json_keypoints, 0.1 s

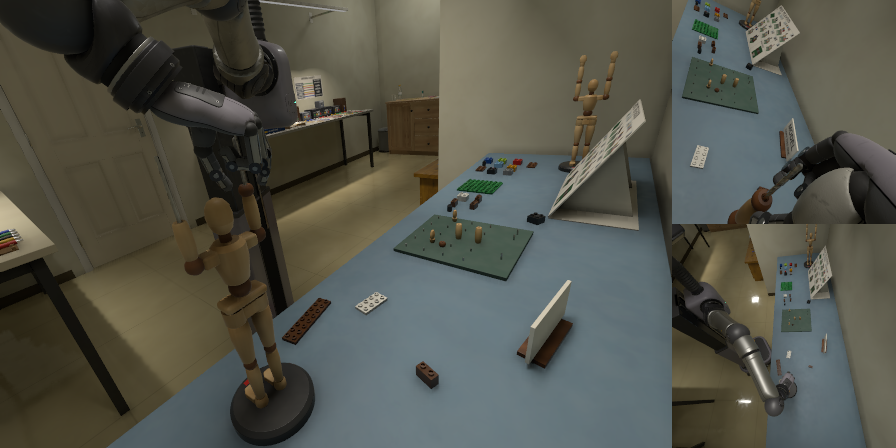R 252 -600 1058, -11 25 -96, 94 35 -1, 15, tips 12 20 105, 13 59 105, 5 36 62, -8 34 55. Base. Camera 432 -922 1143, -22 89 -40, 98 19 -12
{"arm": {"points": [264.2, -629.7, 1173.1, 235.0, -605.8, 1057.8, 268.1, -593.4, 1057.4], "thumb": [12.2, 19.6, 104.8], "index": [13.1, 59.1, 105.5], "middle": [5.2, 36.1, 61.6], "ring": [-8.5, 33.9, 55.0]}, "base": [0.0, 0.0, 0.000]}

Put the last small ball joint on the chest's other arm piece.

{"arm": {"points": [268.2, -614.5, 1189.4, 238.9, -592.0, 1073.9, 271.7, -578.8, 1073.5], "thumb": [12.4, 19.4, 104.8], "index": [13.1, 59.0, 105.5], "middle": [5.2, 36.5, 62.2], "ring": [-8.5, 33.9, 55.1]}, "base": [0.1, 0.0, 0.000]}
